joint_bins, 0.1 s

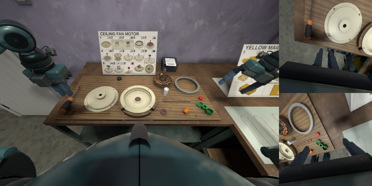R joints 53 78 -40 91 98 -96 26, 429 -449 150, 9 27 -96, -24 -93 -28, 110. L joints 126 71 -116 122 103 -91 49, 366 303 176, 1 0 -100, 0 -100 0, 18. Torso joints 386. Base. Head 0 48. Camera 108 0 462, 67 0 -74, 0 -100 0

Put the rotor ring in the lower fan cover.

142 115 115 120 121 122 127 255 127 128 128 128 128 129 128 41 129 128 128 128 128 128
